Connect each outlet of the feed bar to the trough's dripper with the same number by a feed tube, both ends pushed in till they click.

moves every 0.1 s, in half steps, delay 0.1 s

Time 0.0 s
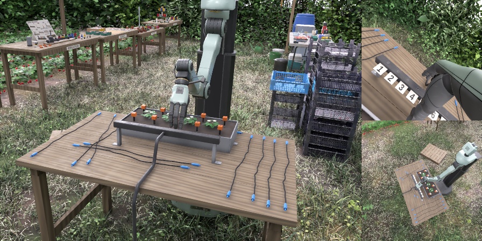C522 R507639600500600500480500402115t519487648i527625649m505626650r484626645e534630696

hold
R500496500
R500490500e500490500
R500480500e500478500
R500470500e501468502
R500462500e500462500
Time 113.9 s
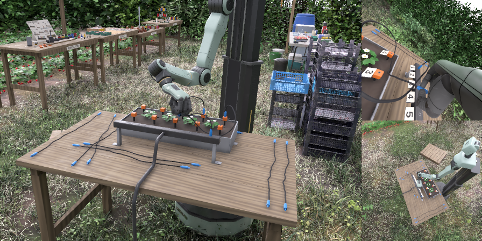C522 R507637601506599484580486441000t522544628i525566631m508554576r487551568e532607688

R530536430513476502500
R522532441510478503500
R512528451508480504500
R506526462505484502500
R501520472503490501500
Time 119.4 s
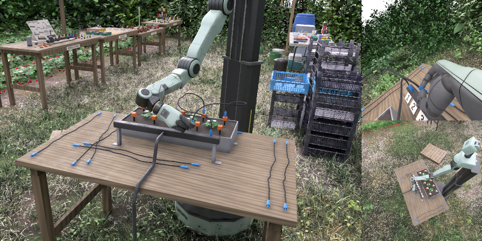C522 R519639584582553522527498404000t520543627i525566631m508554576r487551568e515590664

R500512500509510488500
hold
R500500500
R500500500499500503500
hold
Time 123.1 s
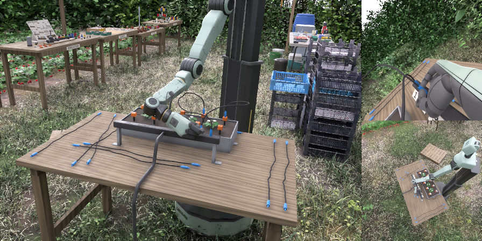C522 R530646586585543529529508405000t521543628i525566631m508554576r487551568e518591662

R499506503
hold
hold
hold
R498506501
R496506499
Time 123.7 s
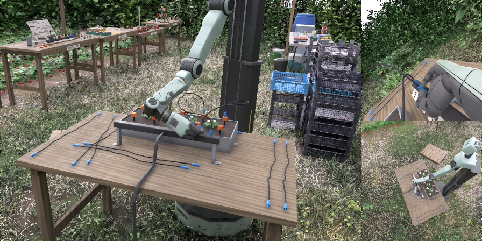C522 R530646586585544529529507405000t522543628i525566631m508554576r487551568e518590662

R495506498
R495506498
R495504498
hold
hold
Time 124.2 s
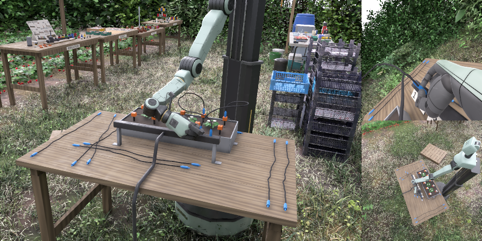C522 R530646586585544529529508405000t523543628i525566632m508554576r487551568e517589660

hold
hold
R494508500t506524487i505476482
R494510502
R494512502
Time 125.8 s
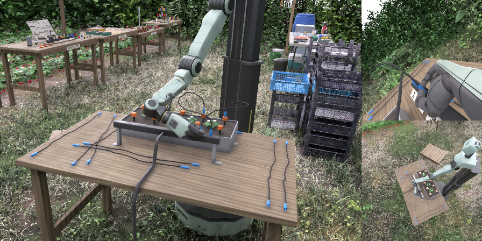C522 R530647586585544529529507405000t524543628i525566632m508554576r487551568e516588659

R493522505
R495520504
R496522506
hold
hold
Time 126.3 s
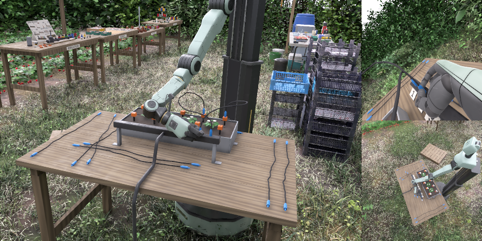C522 R530648586585544529529507405000t523543628i525567632m508554576r487551568e515586658

hold
R497514503
R497508503
R496500501
R497494499
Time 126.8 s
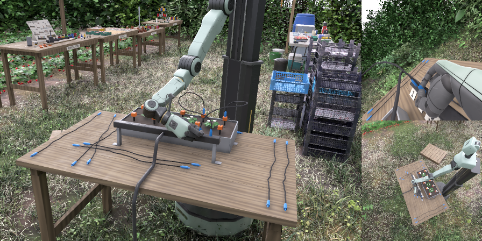C522 R530648586585544529529508405000t523543628i525567632m508554576r487551568e515587659

R497494499
hold
R496496499
R497496499
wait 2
R497502499
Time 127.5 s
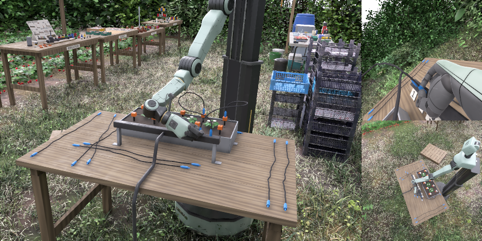C522 R530648586585543529529508405000t521543628i525566632m508554576r487551568e516588660

R497510499
R498516501
R500520500
R497520499
R493518498
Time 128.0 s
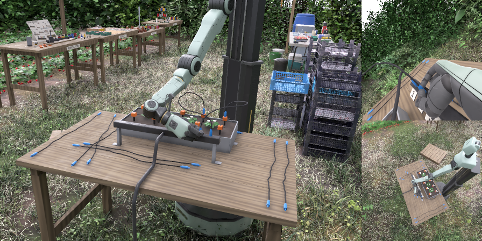C522 R530648586585543529529507405000t523543628i525566632m508554576r487551568e515586658

hold
R496516499
R497510499
R498504501t502519490i504480487
R498502501t501507497i501493496
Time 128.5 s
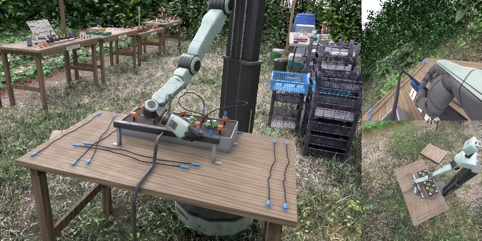C522 R530648586585544529529507405000t523543628i525566632m508554576r487551568e515586658

R498502501t501500500i501500500
R498502501t501499500
R498502501i500501500
R498500501t500499499
R497500499t500497499i499502499
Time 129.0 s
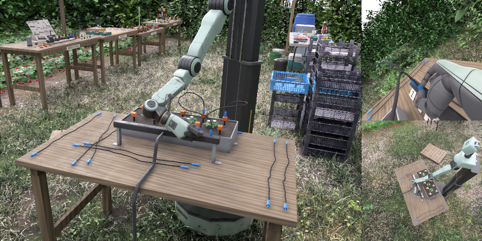C522 R529648585585544529529508405001t523541629i526568633m508554576r487551568e515587659

R497500499t500493500i499508498m500499504r500499503
Rt499491501i498511498m500500507r500498507
R499502503t499495501i499508499m500500507r500497508
Rt499499500i499503500m499500507r500499507
R498496501t500502500i500498500m499499507r500500506
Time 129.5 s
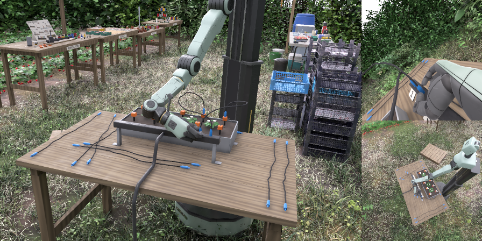C522 R529648585585543529529508405015t523533629i524579631m508554583r487549574e515586658

R492480501501500496500i500498499r500500503
R483464500502504489500t501506498i501494498m500499500r500500499
R466458499502514489500t500502500i500499500m500500501r500500501
R449458499501526491500t500503499i500497499m500500499r500500499
R432462499499534496500t499499501i499502501m500500501r500500501
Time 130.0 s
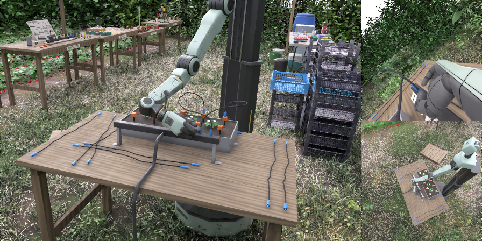C522 R524641585589538525525507403007t523537628i524575630m508552588r487549579e513587661

R419466499498540501500m500500501
R420464501498540507500
R426460501498538511500t500499500
R439456502498536511500
R458450506500530513500
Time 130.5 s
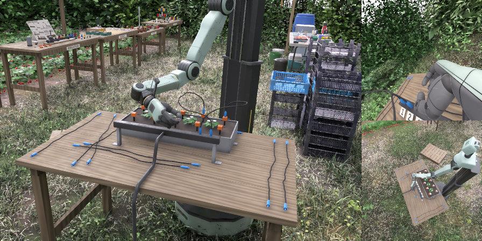C522 R503631583590542492489506401009t522536629i523577631m508552589r487549579e516597676

R471446508503526514500
R491446510503522514500
R516452509505520513500
R533456510507518513500
R544460510509514514500
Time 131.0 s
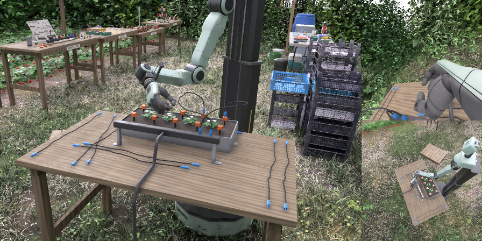C522 R497618584580553473466504406010t522536629i523577631m508552589r487549579e525604686

R548464509511512513500
R542472506512506511500
R534480505511502507500
R520488503508500504500
R507496502503498501500
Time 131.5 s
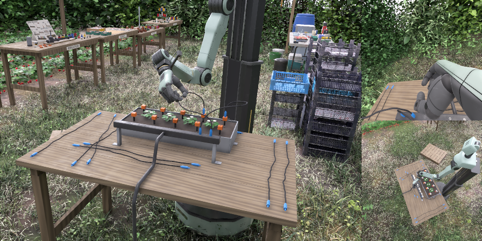C522 R509609587569566470454509412010t522536629i523577631m508552589r487549579e534608689

hold
hold
hold
R500494500e500492500
R500480500e500478500
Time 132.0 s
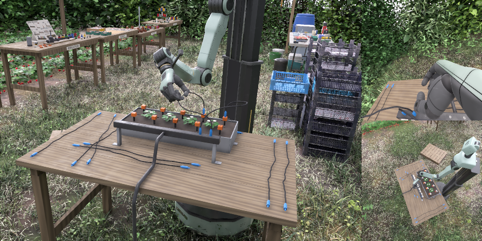C522 R509608587569567472454510412010t522536629i523577631m508552589r487549579e534608689

R500464500e500464500
R500452500e497458499
R500448500e497456497
R500454500e497458499
R500458500e499460498
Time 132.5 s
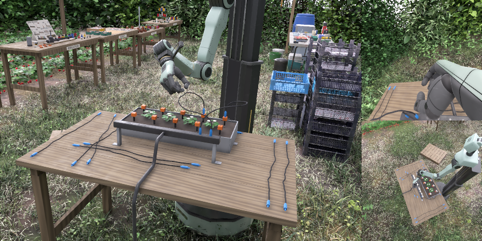C522 R509598587569567471454510412010t522536629i523577631m508552589r487549579e533598688

R500462500e500462500
R500464500e500462500
R500472500e503462503
R500484500e504474505
hold
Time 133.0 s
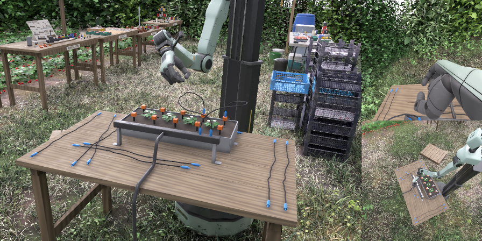C522 R509587587569567472454510412010t522536629i523577631m508552589r487549579e533588688

hold
R500500500
hold
hold
B496500505
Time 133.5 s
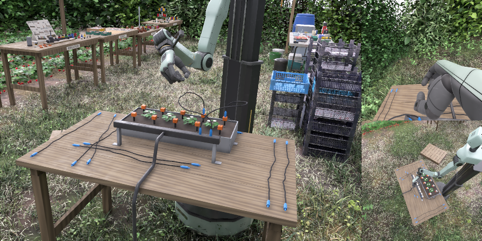C522 R509587587569567472454510412010t522536629i523577631m508552589r487549579e534586689

B488500515
B478499527
R509496501 B470499538
B463499545
R505498502 B457498552
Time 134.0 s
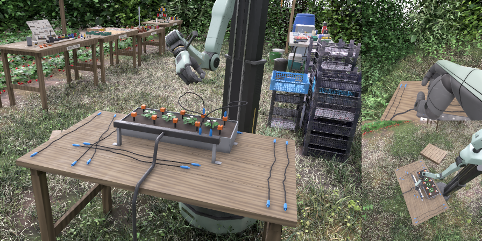C522 R532587587572566479463510408010t522536629i523577631m508552589r487549579e544586690

B453498557
B453498558
R501498502 B454498557
B456498555
B461498548
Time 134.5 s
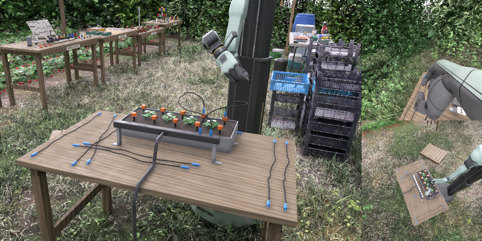C522 R584587598574567495484510402010t522536629i523577631m508552589r487549579e572586701

B468498540
B476499529
R492502496 B486499516
R490502497 B495499507
B503500508
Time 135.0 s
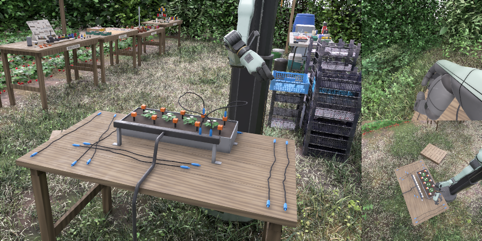C522 R609587608574567503495509401010t522536629i523577631m508552589r487549579e588586710

B508500518
R503500497 B512500532
R506500498 B516500543
B520500551
B522501557
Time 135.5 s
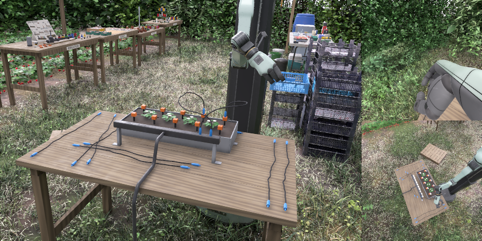C522 R622587604574567511506510401010t522536629i523577631m508552589r487549579e590586704

R499502498 B523501561
B524501560
B523501558
B521501556
B518501549
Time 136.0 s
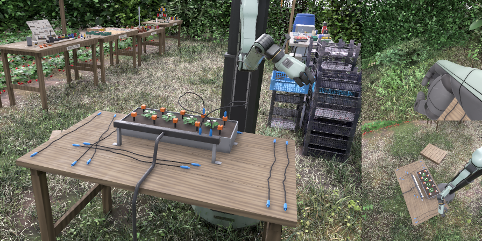C522 R650587598570567527528510404010t522536629i523577631m508552589r487549579e597586690

B515501538
R498498501 B511500527
B506500515
R496498501
hold
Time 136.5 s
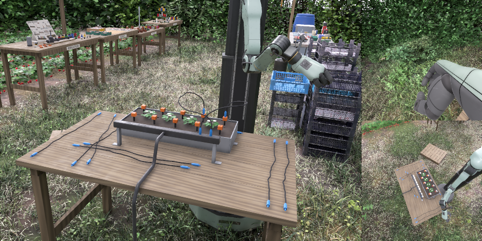C522 R665587598566567535538510408010t522536629i523577631m508552589r487549579e602586683

hold
hold
hold
hold
hold
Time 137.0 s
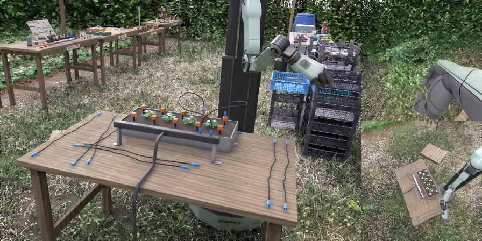C522 R664587598566567534538510408010t522536629i523577631m508552589r487549579e602586683

hold
R491514512501510502500
R484532521501522502500
R480540528500532506500
R478542533501538510500
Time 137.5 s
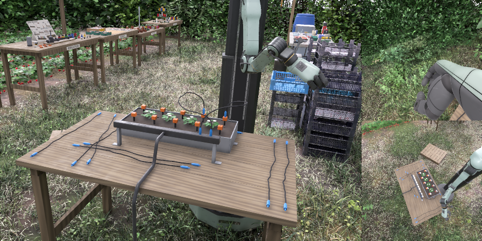C522 R662592601569567527527511404010t522536629i523577631m508552589r487549579e601589689

R475552538502546512500
R473560543505552515500
R470566547510554516500
R470570549514554516500
R472574552519552517500
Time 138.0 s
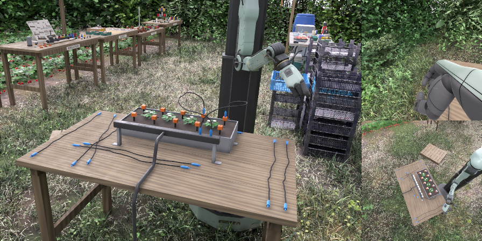C522 R654608611565576499479517404010t522536629i523577631m508552589r487549579e598592717

R474574552521552516500
R476576553523552517500
R477576555525552517500
R476576553529552515500
R477578550531552517500
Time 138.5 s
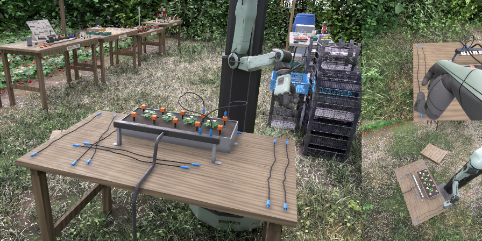C522 R646629626549586487432528432010t522536629i523577631m508552589r487549579e591592728

R481578547531554517500
R483578542531554517500
R484576538531554515500
R484570533528554513500
R485564529524552513500
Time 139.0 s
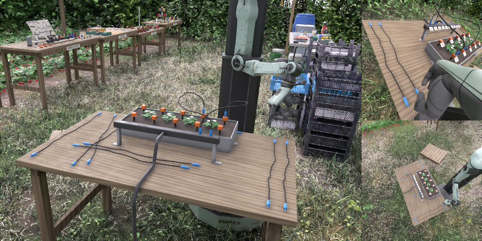C522 R639650638530595490406528484010t522536629i523577631m508552589r487549579e595592720

R488560526521550512500
R490552519516546509500
R492544513512540509500
R495538510509532507500
R498532507505524507500
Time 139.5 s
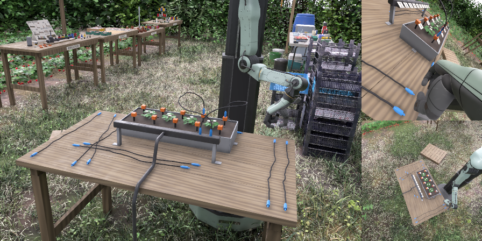C522 R636666644517598494406518530010t522536629i523577631m508552589r487549579e603592710

R498520505501514504500
hold
hold
R500514494505510507500
R502526487509520514500
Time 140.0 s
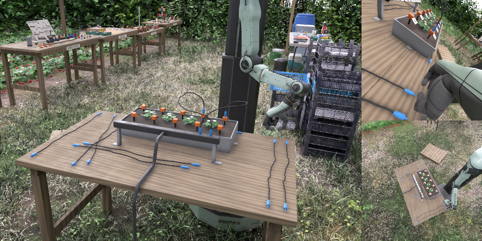C522 R635670644514599494409515539010t522536629i523577631m508552589r487549579e606592707

R504532482510522516500
R503534484510522516500
R502532487507520514500
R500530489507518513500
R499528492505516509500
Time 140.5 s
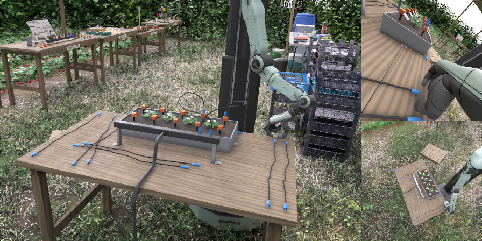C522 R635679640498600501418498558010t522536629i523577631m508552589r487549579e617587691

R501524496
R499520498
R498516501
R501510502500500500500
hold
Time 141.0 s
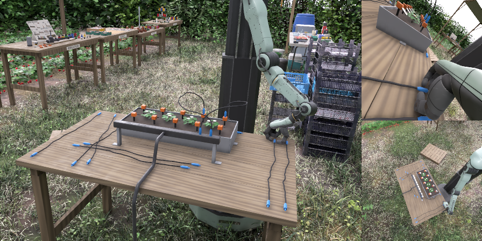C522 R635685640496600503422495562010t522536629i523577631m508552589r487549579e623583682

hold
Rt500500501i500499500
Rt500504501i501496500
Ri501495500
Ri501495500
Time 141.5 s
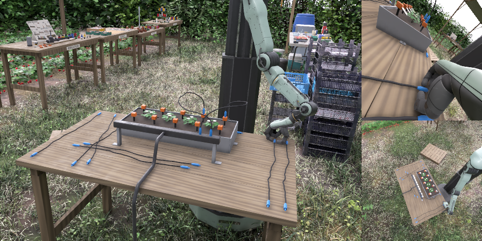C522 R635685639496600502422495562008t523537628i524576630m508552589r487549579e623583681

Ri500495500
Ri500495500
R497504503t500502500i500495500
Rt500499500i500499500
Rt500502499i500498499m500500498r500500499
